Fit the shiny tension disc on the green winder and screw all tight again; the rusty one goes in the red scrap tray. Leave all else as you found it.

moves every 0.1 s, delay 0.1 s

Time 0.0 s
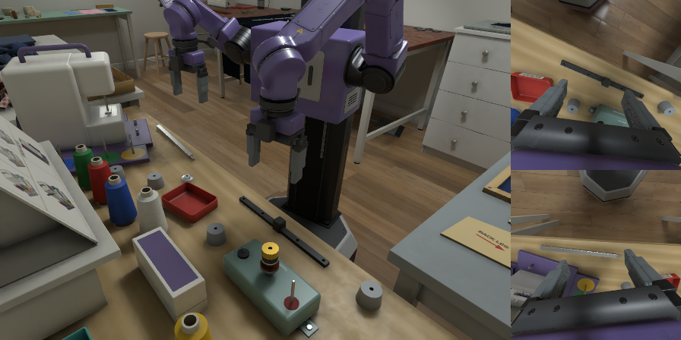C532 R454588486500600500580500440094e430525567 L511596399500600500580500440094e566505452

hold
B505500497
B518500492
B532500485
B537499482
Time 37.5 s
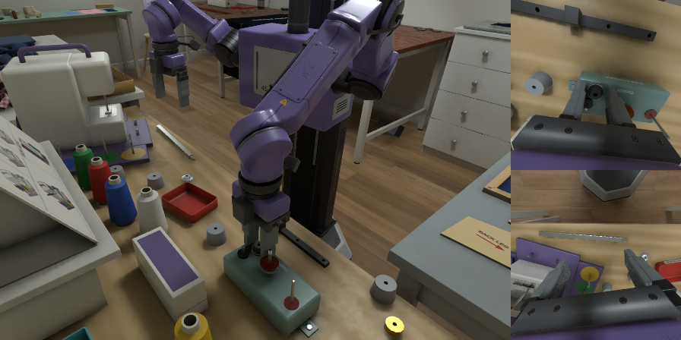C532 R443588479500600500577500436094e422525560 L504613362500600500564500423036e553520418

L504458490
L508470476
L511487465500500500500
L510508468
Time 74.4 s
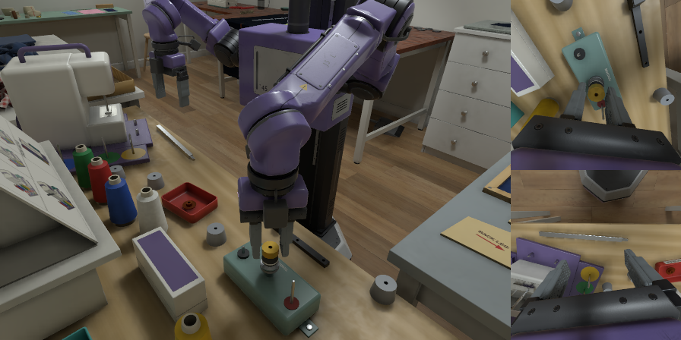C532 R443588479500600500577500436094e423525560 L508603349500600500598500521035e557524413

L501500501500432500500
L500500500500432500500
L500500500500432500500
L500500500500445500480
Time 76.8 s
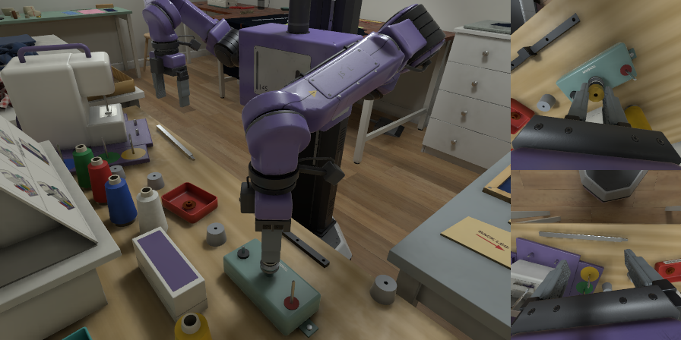C532 R443588479500600500577500436094e422525560 L508603349500600499487500401027e568531406

L499500500501569500500e510517491
L499500500501569500500
L499500500500568500500
L499500500500568500500
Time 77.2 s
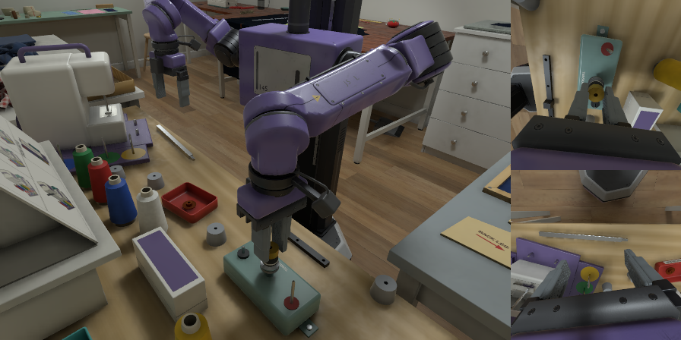C532 R443588479500600500577500436094e422525560 L508603349500600500414500449027e572537403

L500500500500568500500
L500500500500569500500e505514494
L500500500500569500500
L500500500500555500500
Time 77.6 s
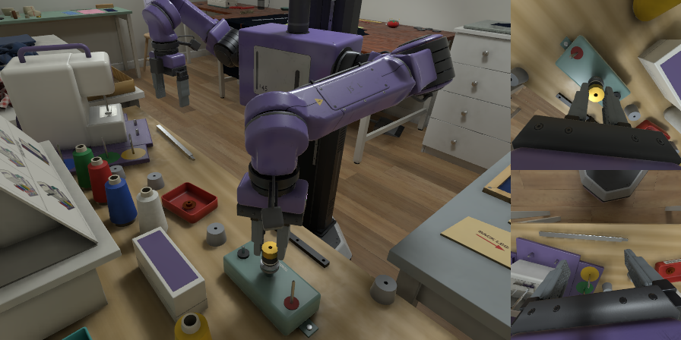C532 R443588479500600500577500436094e423525561 L508603349500600500406500535027e574542401

L500500500500531500500
hold
hold
hold
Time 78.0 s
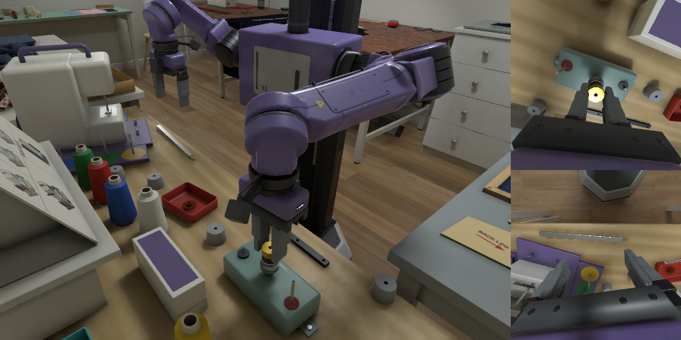C532 R443588479500600500577500436094e423525561 L508603349500600500426500568027e575544400

L500500500500500500510
L500500500500500500508
hold
hold
L500500500500496500500
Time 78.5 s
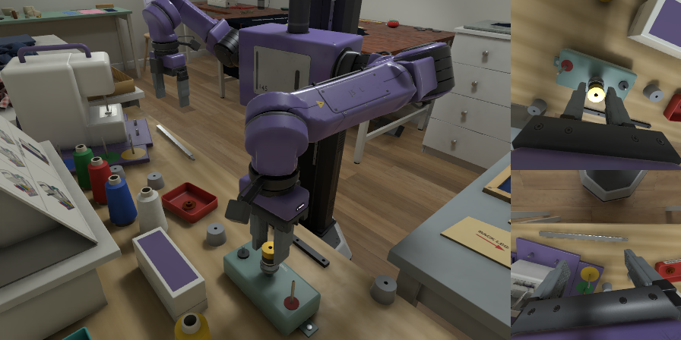C532 R443588479500600500577500436094e422525560 L508603349500600500426500568035e575544400

L500500500500475500500
L500500500500452500500e497493502
L499499501500436500500
L500500501500432500500
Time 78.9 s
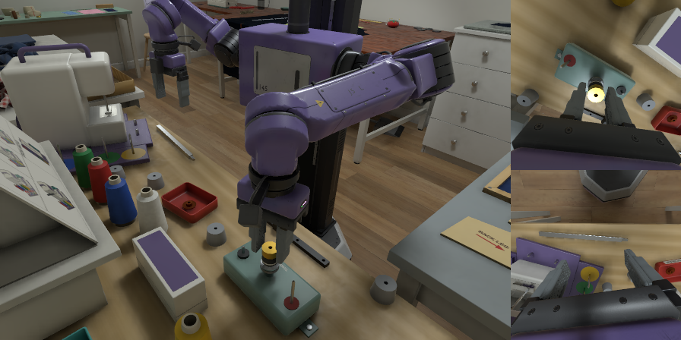C532 R443588479500600500577500436094e422525560 L508603349500600500410500544035e574543401

L500499500500432500500
L500499500500432500500e494488505
L500499500500431500500
L500500500500431500500
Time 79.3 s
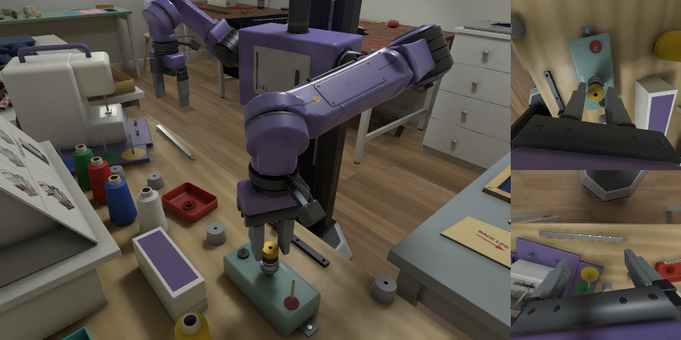C532 R443588479500600500577500436094e422525560 L508603349500600500409500458035e572538403

L500500500500432500500
L500500500500432500500e490488507
L500500500500432500500
L500499500500431500500
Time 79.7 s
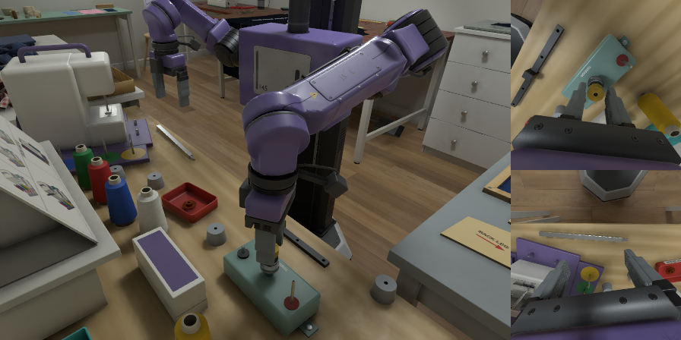C532 R443588479500600500577500436094e422525560 L508603349500600500477500403035e569533405

L500500500500431500500
L500499500500431500500e488490509
L500500500500432500500
L501500500500432500500
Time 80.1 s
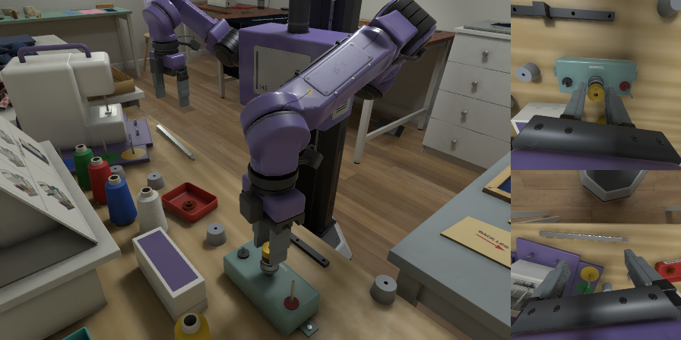C532 R443588479500600500577500436094e422525560 L508603349500600500562500422035e564528409

L500500500500432500500
L500500501500432500500
L500499500500432500500
L500500500500432500500e486495509
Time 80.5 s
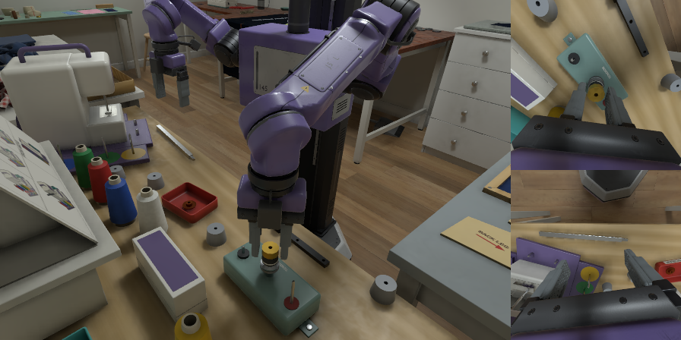C532 R443588479500600500577500436094e423525560 L508603349500600500600500499035e558525413

L500500500500431500500
L500500500500431500500
L500500500500432500500
L500499500500436500480
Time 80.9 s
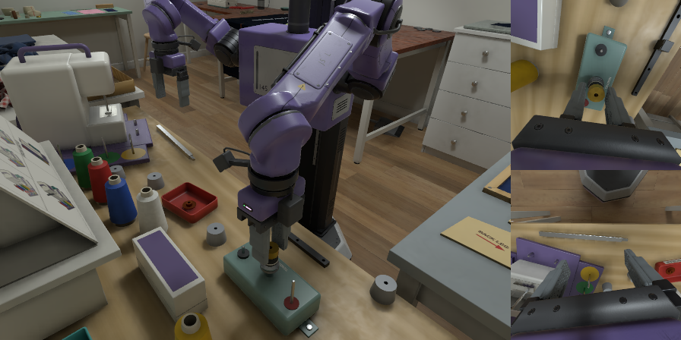C532 R443588479500600500577500436094e422525560 L508603349500600500563500578035e552523416

L500500501500457500500
L500500500500480500500
L500500500
L500500500499504500500
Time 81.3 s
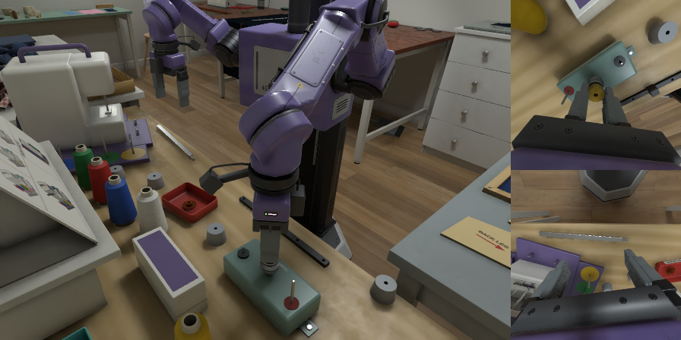C532 R443588479500600500577500436094e422525560 L508603349500600501507499600027e547523419

L500500500499525500500
L500500500500549500500
L500500500500564500500e518502490
L500500500500568500500
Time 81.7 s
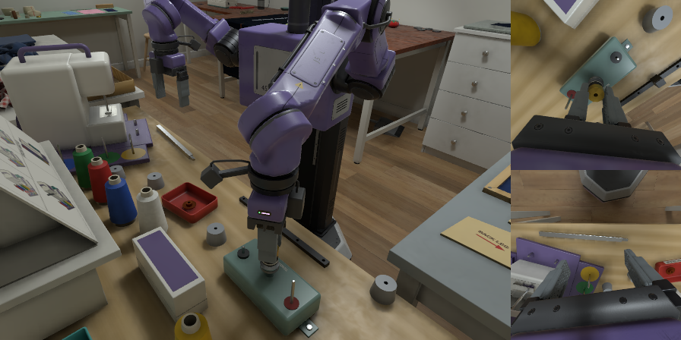C532 R443588479500600500577500436094e422525560 L508603349500600500535500594027e549523418

L500500500500568500500
L500500500500568500500
L500500500500568500500
L500500500501569500500
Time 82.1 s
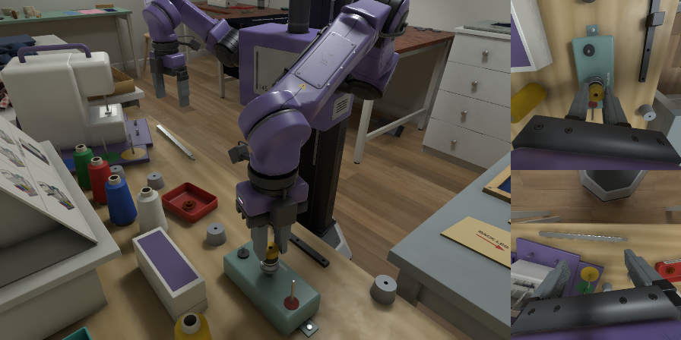C532 R443588479500600500577500436094e422525560 L508603349501600500595500531027e556524414

L500500500501569500500e519511487
L500500500501569500500
L500500500500568500500
L499500500500568500500
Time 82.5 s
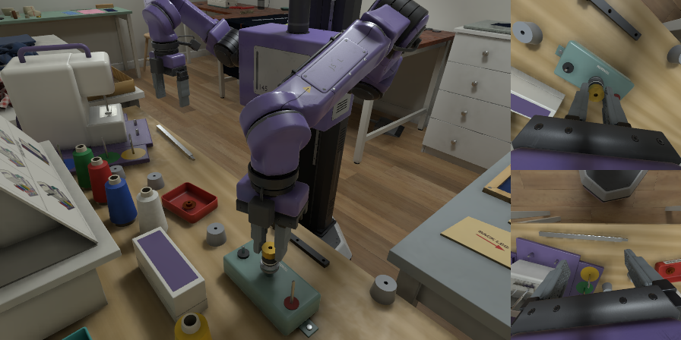C532 R443588479500600500577500436094e422525560 L508603349500600500583500445027e562527410

L499500500500568500500
L499500500500568500500
L499500500501568500500e513515490
L499500500501569500500
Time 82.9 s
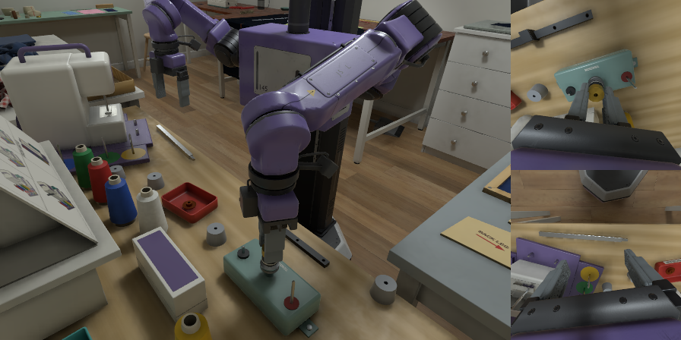C532 R443588479500600500577500436094e422525560 L508603349500600499509499400027e567531407

L499500500501569500500
L499500500501569500500
L499500500501568500500
L499500500501568500500e508516494
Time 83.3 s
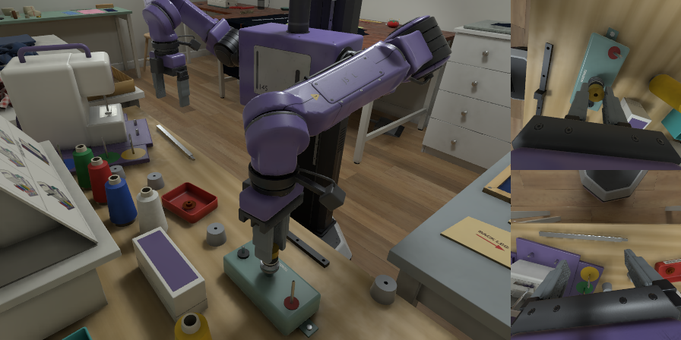C532 R443588479500600500577500436094e422525560 L508603349500600500428500431027e571536403

L499500500500568500500
L500500500500569500500
L500500500500569500500
L500500500500564500500
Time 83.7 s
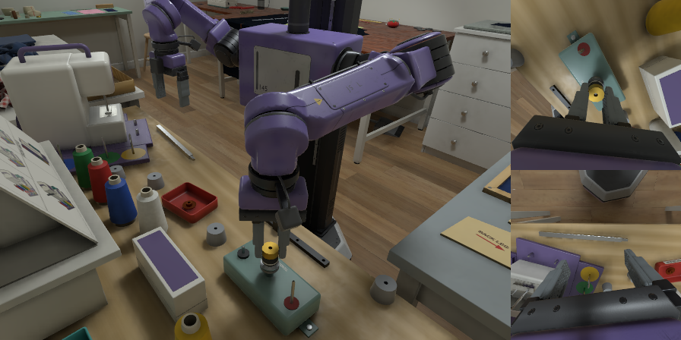C532 R443588479500600500577500436094e423525561 L508603349500600500401500513027e574541401

L500500500500543500500
L500500500500520500500
hold
hold
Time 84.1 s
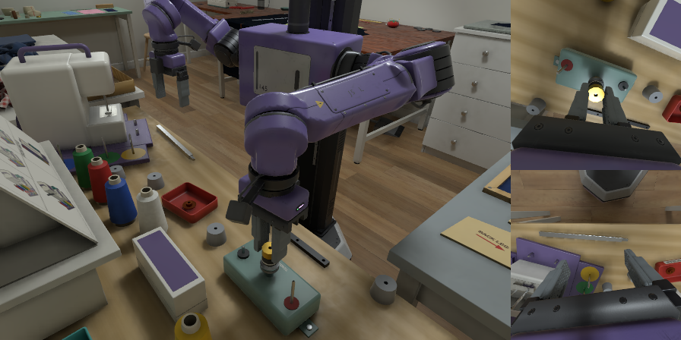C532 R443588479500600500577500436094e423525561 L508603349500600500426500567027e575544400

L500500500500500500500
L500500500500500500510e500504498
L500500500500500500508
hold
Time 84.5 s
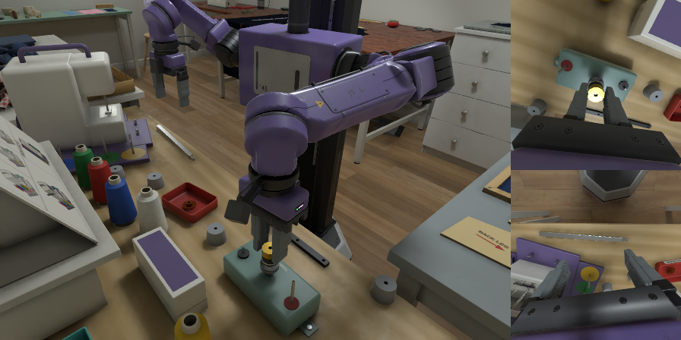C532 R443588479500600500577500436094e422525560 L508603349500600500426500568037e575544400

hold
L500500501500487500500
L500500500500464500500
L500500500500444500500
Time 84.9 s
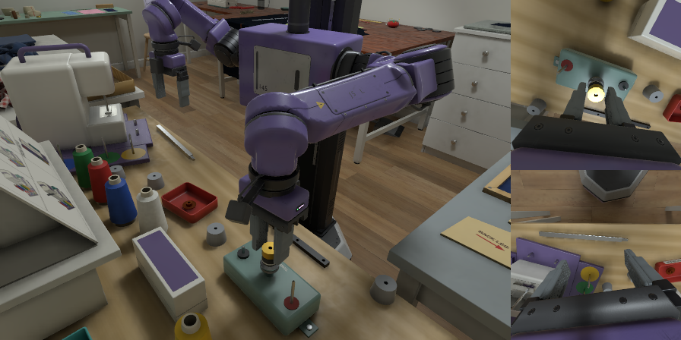C532 R443588479500600500577500436094e422525560 L508603349500600500423500564035e575545400

L499499500500434500500
L500499500500433500500e495488505
L500499500500433500500
L501500500500433500500
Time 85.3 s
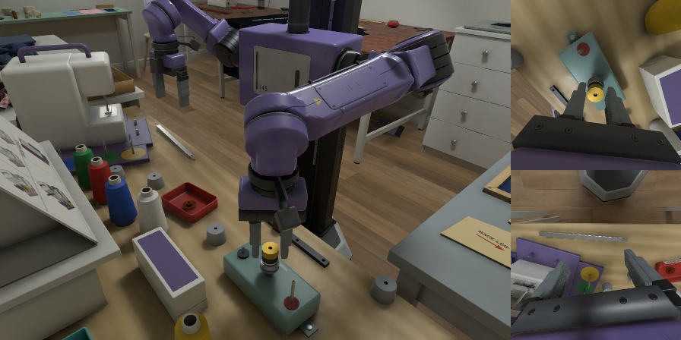C532 R443588479500600500577500436094e422525560 L508603349500600500400500491035e573540402

L500500500500433500500
L500500500500433500500e492488506
L500500500500433500500
L500500500500433500500
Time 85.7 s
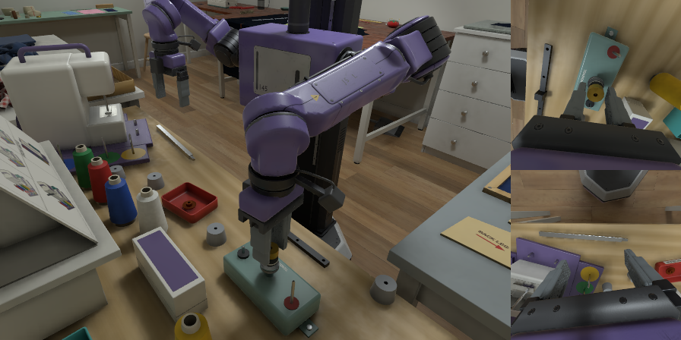C532 R443588479500600500577500436094e423525560 L508603349500600500443500418035e570535404

L500500501500433500500
L500499501500433500500e489489508
L500499500500433500500
L500500500500433500500
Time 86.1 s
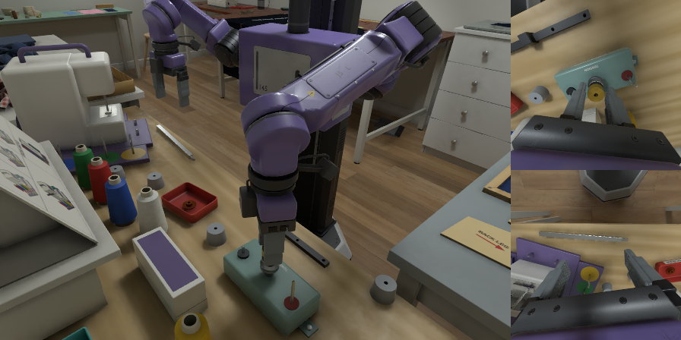C532 R443588479500600500577500436094e423525560 L508603349500600500527500404035e566530407

L500500500500433500500
L500500500500433500500
L500499500500433500500e487492508
L500499500500433500500
